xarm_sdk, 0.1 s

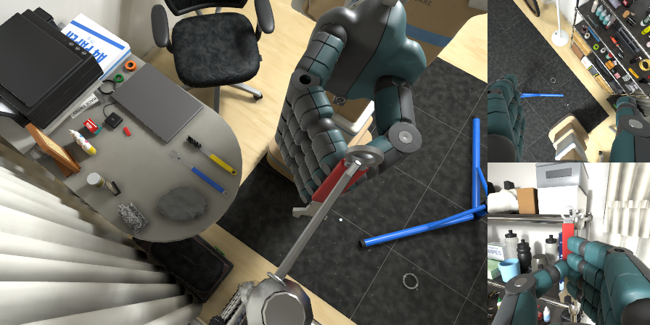R 814 92 1055, 95 31 5, 31 -95 0, 0, tips 0 -12 178, 43 8 183, 14 8 183, -14 8 183, -43 8 183. L 368 602 888, 29 30 -91, 80 -60 6, 156, tips 0 97 180, 43 -93 183, 14 -93 183, -14 -93 183, -43 -93 183. Camera 948 82 1350, -28 -19 -94, -60 80 2
right.set_servo_cartesian([814.0, 91.9, 1055.2, 1.1, -87.3, -162.9])
right.set_gripper_position(0)
right.move_thumb(0.0, -11.6, 177.8)
right.move_index(42.7, 8.0, 182.9)
right.move_middle(14.2, 8.0, 182.9)
right.move_ring(-14.2, 8.0, 182.9)
right.move_little(-42.7, 7.9, 182.8)
left.set_servo_cartesian([368.2, 602.4, 887.7, 176.5, -24.1, 54.5])
left.set_gripper_position(850)
left.move_thumb(0.0, 96.6, 180.2)
left.move_index(42.7, -93.4, 183.4)
left.move_middle(14.2, -93.4, 183.4)
left.move_ring(-14.2, -93.4, 183.4)
left.move_little(-42.7, -93.4, 183.4)

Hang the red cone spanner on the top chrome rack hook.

right.set_servo_cartesian([818.9, 93.2, 1054.8, 0.9, -87.3, -162.7])
right.move_thumb(0.0, 19.2, 157.9)
right.move_index(42.7, -7.2, 175.7)
right.move_middle(14.2, -7.2, 175.7)
right.move_ring(-14.2, -7.2, 175.7)
right.move_little(-42.7, -7.3, 175.7)
left.set_servo_cartesian([368.0, 603.0, 887.5, 176.5, -24.1, 54.5])
